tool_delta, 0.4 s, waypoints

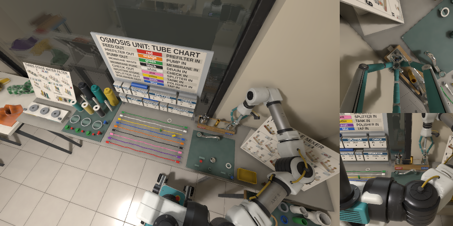R 438 848 433, 0 100 0, -100 0 -7, 14, tips 0 -17 199, 15 9 199, -5 3 199. Base. Camera 971, 0 86 51, 100 1 0

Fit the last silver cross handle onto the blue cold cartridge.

R500500508500500499487t500508498i489491495m508497497 B500500500
